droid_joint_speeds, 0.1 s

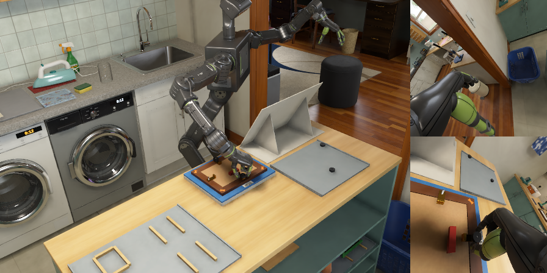R joints 73 107 -102 75 144 -54 -86, 260 -636 60, 0 0 -100, 88 48 0, 14, tips 14 27 124, 16 66 125, 7 45 63, -10 41 56, -22 42 51. L joints 75 56 -36 101 66 -101 29, 507 338 331, 0 0 -100, -100 0 0, 96, tips 15 12 123, 21 -106 124, 4 -106 125, -13 -107 122, -28 -104 102. Torso joints 464. Base. Camera 629 -1969 1061, -32 80 -50, 94 34 -6

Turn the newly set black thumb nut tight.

[0.05, -0.73, 0.08, -1.06, -0.25, -1.54, -1.53, 0.85, 0.000, 0.000, 0.000, 0.000, 0.000, 0.000, 0.000, -0.010, 0.041, 0.001, -0.010, 0.022, -0.004, 0.000, 0.020, 0.00, 0.00, 0.00, 0.00, 0.00, 0.00, 0.00, 0.00, 0.000, 0.000, 0.000, 0.000, 0.000, 0.000, 0.000, 0.000, 0.000, 0.000, 0.000, 0.000, 0.000, 0.000, 0.000, 0.000, 0.000, 0.000, 0.00]
